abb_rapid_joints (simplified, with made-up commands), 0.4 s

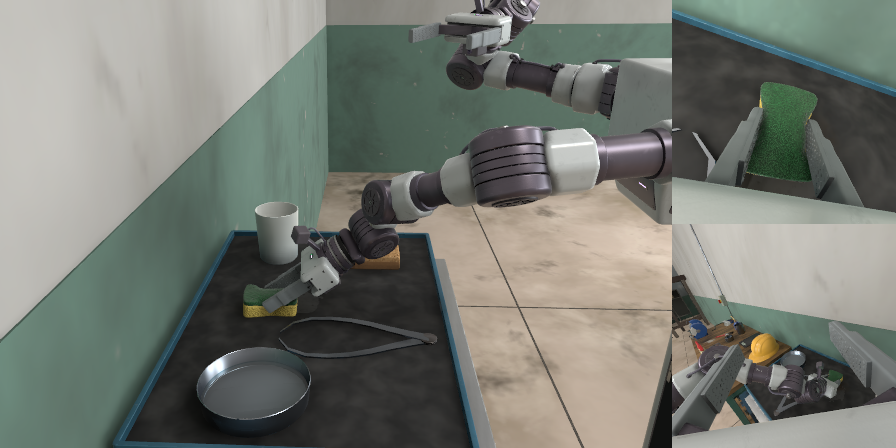R joints 93 38 -39 136 -66 -24 -49, 489 2 454, 63 77 -7, 77 -63 4, 104. L joints 91 16 -121 70 -32 -39 -35, 789 140 19, 83 8 -55, 10 -99 0, 47. Torso joints 784. Camera 613 1030 541, 5 -92 -39, -100 -5 -1
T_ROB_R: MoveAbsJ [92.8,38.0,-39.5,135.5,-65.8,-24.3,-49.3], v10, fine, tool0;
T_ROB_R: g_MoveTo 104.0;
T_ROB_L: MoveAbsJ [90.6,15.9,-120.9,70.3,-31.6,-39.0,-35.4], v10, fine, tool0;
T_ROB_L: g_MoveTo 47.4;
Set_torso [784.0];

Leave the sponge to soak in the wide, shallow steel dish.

T_ROB_R: MoveAbsJ [92.5,37.9,-39.5,135.1,-65.5,-24.3,-50.0], v10, fine, tool0;
T_ROB_L: MoveAbsJ [88.8,12.8,-121.1,59.8,-29.4,-32.2,-39.1], v150, fine, tool0;
T_ROB_L: g_MoveTo 45.8;
